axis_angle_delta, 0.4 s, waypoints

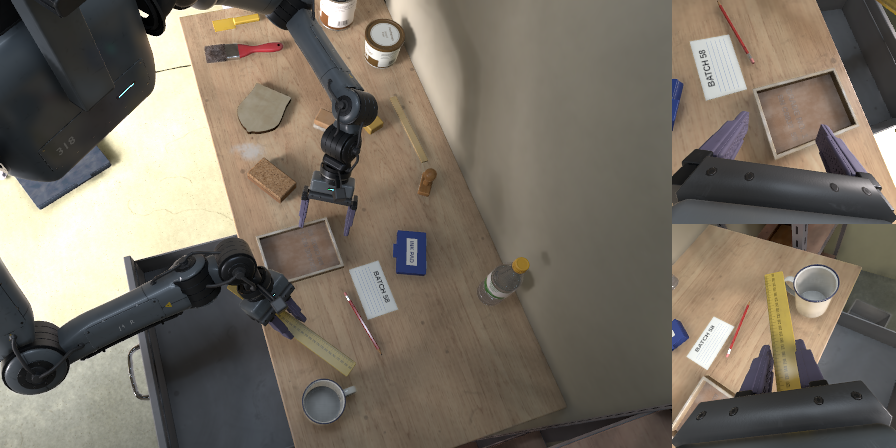R 499 -24 948, 63 0 -77, -1 -100 0, 33. L 413 217 896, 22 -52 -83, -90 -43 4, 94. Base. Camera 659 -250 2100, -17 37 -91, 82 57 7

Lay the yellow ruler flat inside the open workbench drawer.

right position: -6.8 -6.0 -1.0; rotation: -0.03 -0.01 -1.00 12.5; gripper: 2.3
left position: -0.1 -0.1 -0.1
base: 0.0 0.0 0.0
